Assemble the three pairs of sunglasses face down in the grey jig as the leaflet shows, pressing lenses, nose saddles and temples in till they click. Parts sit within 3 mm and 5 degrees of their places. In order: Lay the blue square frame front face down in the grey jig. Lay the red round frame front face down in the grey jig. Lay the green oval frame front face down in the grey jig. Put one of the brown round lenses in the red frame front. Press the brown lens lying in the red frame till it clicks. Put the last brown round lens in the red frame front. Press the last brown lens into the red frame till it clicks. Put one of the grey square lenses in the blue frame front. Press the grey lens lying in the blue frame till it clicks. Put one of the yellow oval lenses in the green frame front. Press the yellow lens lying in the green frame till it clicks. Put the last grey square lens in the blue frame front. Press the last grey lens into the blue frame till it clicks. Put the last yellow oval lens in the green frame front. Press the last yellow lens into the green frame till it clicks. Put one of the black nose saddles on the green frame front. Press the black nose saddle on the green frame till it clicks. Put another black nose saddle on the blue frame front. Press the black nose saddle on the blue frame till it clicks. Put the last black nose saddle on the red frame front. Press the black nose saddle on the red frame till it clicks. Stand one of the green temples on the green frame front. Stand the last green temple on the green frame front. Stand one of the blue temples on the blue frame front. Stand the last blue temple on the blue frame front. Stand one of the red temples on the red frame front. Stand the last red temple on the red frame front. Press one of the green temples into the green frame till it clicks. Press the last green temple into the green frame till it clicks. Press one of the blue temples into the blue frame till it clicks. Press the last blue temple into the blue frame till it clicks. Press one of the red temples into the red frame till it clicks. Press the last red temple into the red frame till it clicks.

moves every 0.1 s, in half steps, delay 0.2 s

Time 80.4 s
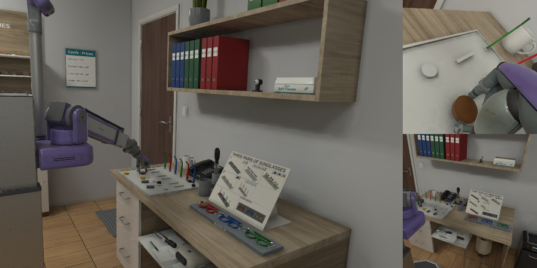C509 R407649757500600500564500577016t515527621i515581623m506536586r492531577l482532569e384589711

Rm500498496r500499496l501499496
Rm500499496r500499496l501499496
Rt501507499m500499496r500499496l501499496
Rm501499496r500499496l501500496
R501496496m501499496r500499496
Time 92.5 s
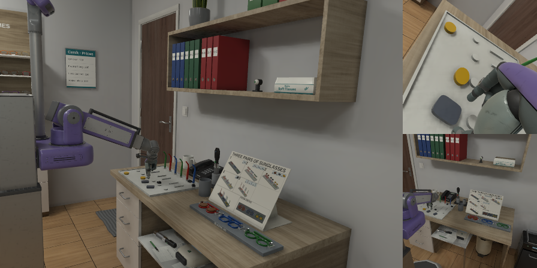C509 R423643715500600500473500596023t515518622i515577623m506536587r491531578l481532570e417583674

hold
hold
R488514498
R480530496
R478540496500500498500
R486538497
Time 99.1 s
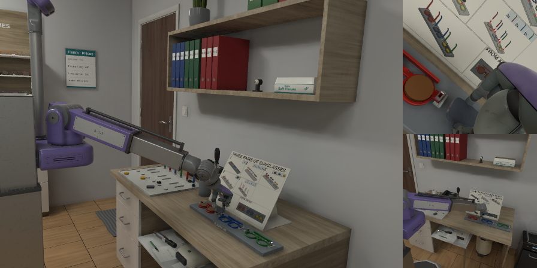C509 R531642586499600500582501557013t516522622i515568623m507533570r492529564l483531556e487585573

R508504491
hold
hold
hold
hold
hold
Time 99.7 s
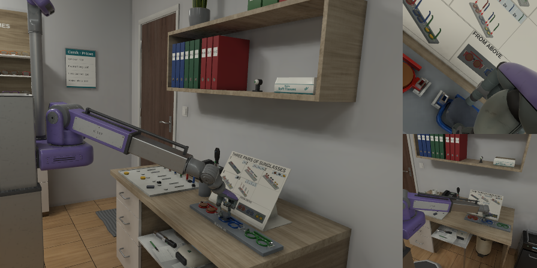C509 R534644583499600500584501554013t516522622i515568623m507533570r492529564l483531556e489586571

R498498502
Rt500511498
hold
R500498502
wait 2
R498508500498498500500
R498516500500496500500
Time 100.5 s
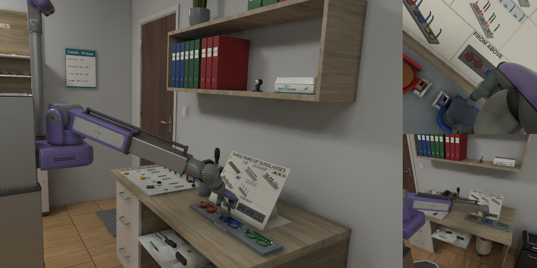C509 R534644583499600500584501554013t515522622i515568623m507533570r492529564l483531556e489586571

R498514502
hold
hold
hold
R500498500t500509498i501494499
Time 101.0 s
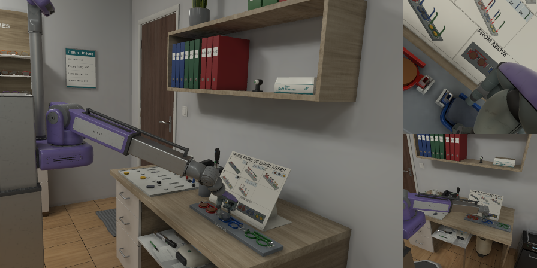C509 R533646583499600500583501555013t515522622i515568623m507533570r492529564l483531556e490588571

R500500500t500503500i500498500
Rt500499500i500501500r500500501
R498500500r500500501
Ri500501500r500500499
R498496500t500499500i500501500r500500499
R500488502t500497500i500503500
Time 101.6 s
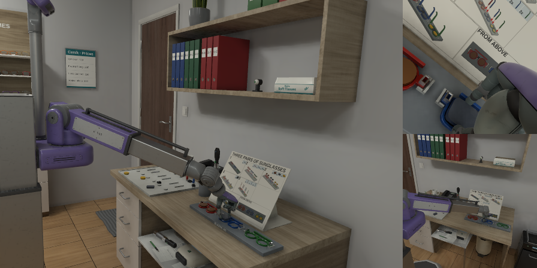C509 R534646583499600500583501555016t515520622i515569623m507533570r492529565l483531557e490589571

R504480503t500494500i500508500m500500504r500500503l500500504
R509480508t500496500m500501507r499501507l499500505
R516488513t500499500m500502512r499501505l500500505
R521496518t500502500m500502507r500500503l500501508
R523502518m500502506r500501507l500501505
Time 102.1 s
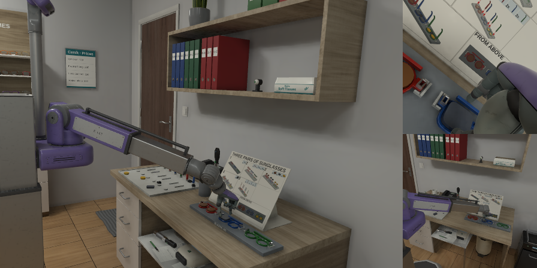C509 R535643584499600500583501555024t515516622i515577623m507533575r492529570l482531560e491586572

R518508513r500502506l500502504
R509516506m500501503r500501503l500501502
R504522503i500499500m499501503r500501502l500500504
R500526502l500500504
R498528500m500501502
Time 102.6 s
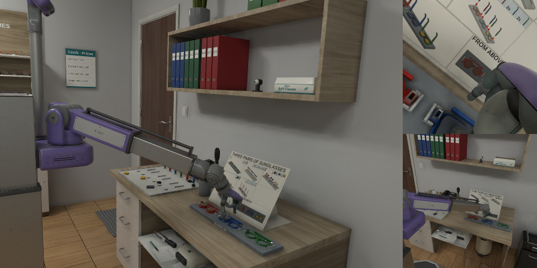C509 R539645587499600500583501555024t515517622i515578623m507535583r492531577l482533567e495588574

Rt500501500m500501502
R500524500
R502518502m500500501
R502492502
R500470502t499500502
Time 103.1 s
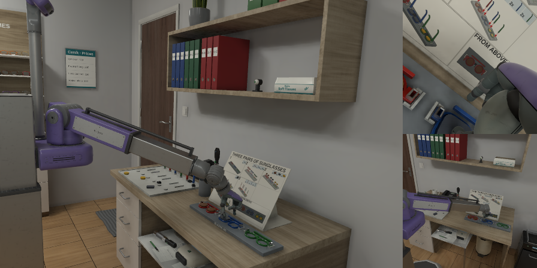C509 R539646587498600499583503555024t515518621i515577623m506537587r492532578l482532570e496588574

R500466500
R498476500
R498492500500500498500t500500499
hold
hold
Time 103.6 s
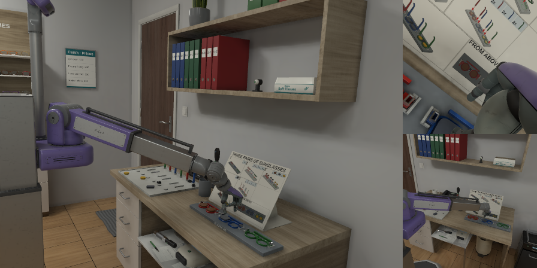C509 R539642587499600500583501555024t514518623i515577623m506536587r492532578l482532570e495585574

hold
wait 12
R482498519500496500500t501495501i500506500
R464498542500490500500
R443498567500484500500
R430498585500478500500t500498500
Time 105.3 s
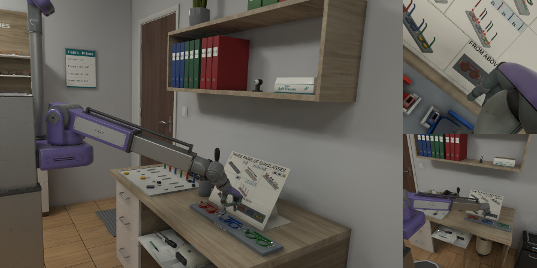C509 R537642589499600500583501556028t515515622i515580623m506536587r492532578l482532570e492585577

R422500593500476500500
R419500597500476500500
R418500595500476500500
R418500595502476500500
R420500595502476500500
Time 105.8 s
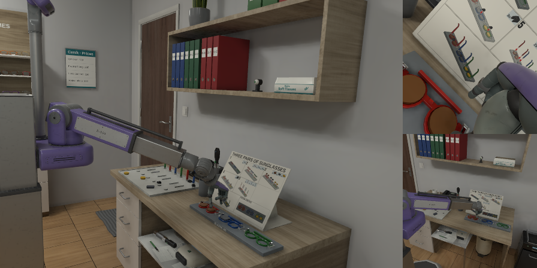C509 R520642610500600499571501570032t515513622i515583623m506536587r492532578l482532570e478584593

R420498595502476500500
R420500595502476502500
R420500595502476502500
R420500595500476500500
R420498595500476500500
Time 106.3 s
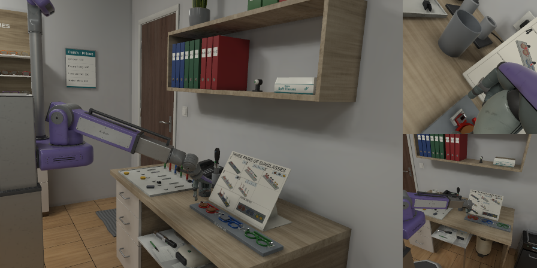C509 R501642633500600499556501583032t515513622i515583623m506536587r492532578l482532570e463584610

R420500595502476500500
R420500595502476502500
R420500595502476502500
R420500593502476500500
R420500595502476500500
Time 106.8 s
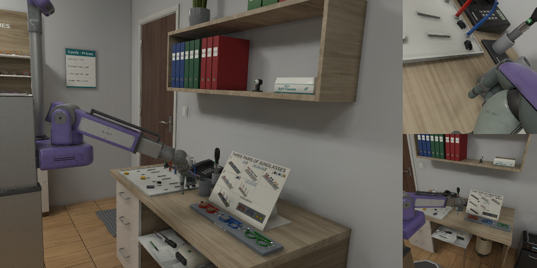C509 R481642656500600499538501592032t515513622i515583623m506536587r492532578l482532570e450583628

R422500593502476500500
R422500593502476502500
R420500593502476502500
R420500595502476500500
R420500595502476500500
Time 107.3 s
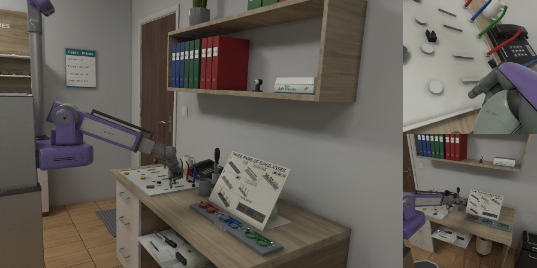C509 R462642679500600499519501598032t515513622i516583623m506536587r492532578l482532570e437583645

R421500595502476500500
R421500595502476502500
R420500595502476502500
R420500595502476502500
R422498593502476500500
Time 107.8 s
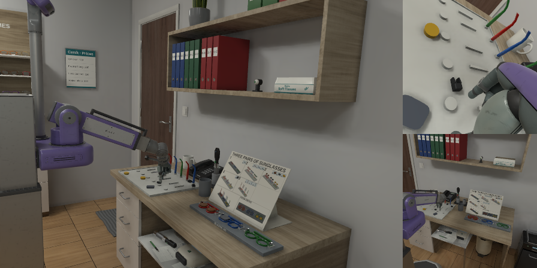C509 R442643702501600499498501600032t515513622i515583623m506536587r492532578l482532570e426583665

R422498593502476500500
R422500593502476500500
R425500590502478502500
R440500574504482503500
R456498553504486503500
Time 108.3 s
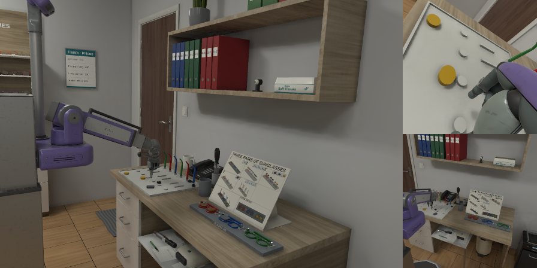C509 R423643725501600499478501598032t515513622i515583623m506536587r492532578l482532570e415583685

R477498528
R492498511
hold
R502498498500500500500
hold
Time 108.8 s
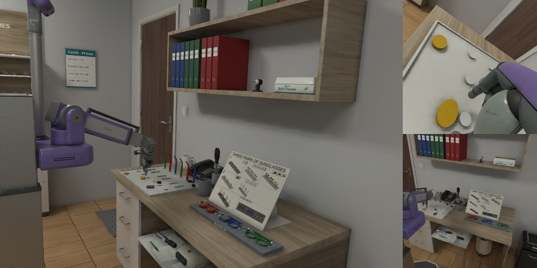C509 R415643735500600500471500596032t515513622i515583623m506536587r492532578l482532570e412584691

R500498498
R494506497
R485522495
R481536494
R484540497
R490530498
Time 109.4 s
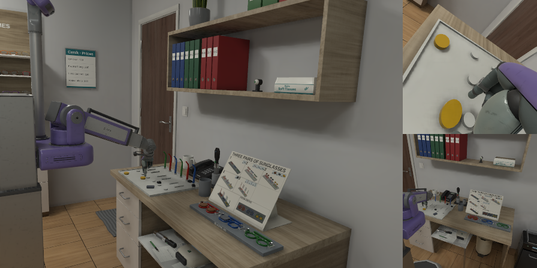C509 R413647734500600500471500596032t515513622i515583623m506536587r492532578l482532570e410587691

R496516497
hold
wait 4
R501498496
hold
hold
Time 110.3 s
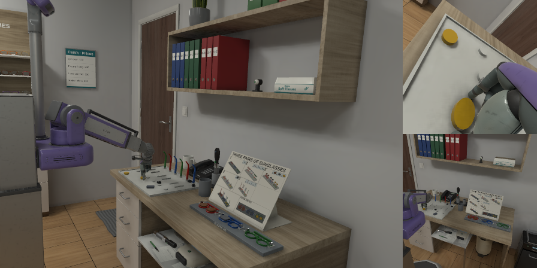C509 R412651734500600500471500596032t515513622i515583623m506536587r492532578l482532570e410590691

hold
Rt500504500i500499500
Rt500506500i500497500
hold
Rt500502500i500497500
Ri499496500
hold
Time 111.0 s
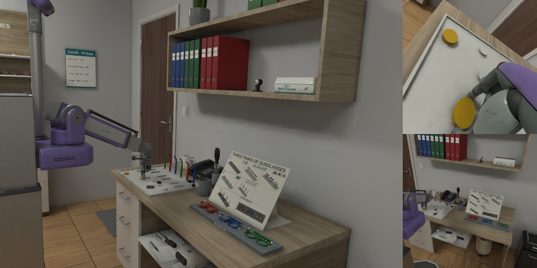C509 R412651734500600500471500596025t515518622i516580623m506536587r492532578l482532570e410590691

Rt500497500i500502500
Rt500502499i501498500m500499499r500499498l500500499
Rt500508498i501492499m500498496r500499496l501499496
Ri500492500m500498496r500499496
Rt500509498i500491499m500498496r500499496l502499496
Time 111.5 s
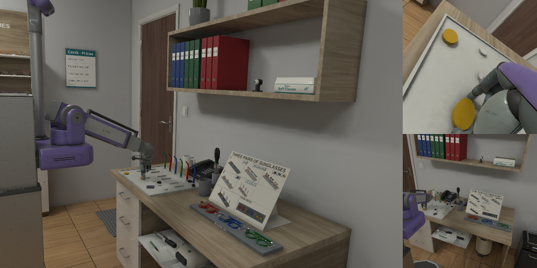C509 R412651734500600500471500596023t515518622i516577623m506535585r492531577l482532569e410590691

Rt501509499m500498496r500499496l501500496
Rt501510499i501489499m500498496r500499496l501500496
Rm500499496r500499496l501499496
Rm500499496r500499496l501500496
Rm500499496r500499496l500500496
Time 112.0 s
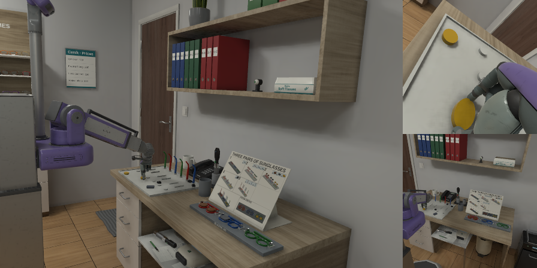C509 R412651734500600500471500596021t515519622i515576623m506533579r492529571l484531562e410590691

Rm500499496r500499496
R502496498m500499496r500500496l500500498
R503480496
R505466493m500500497r500500497
R513466486
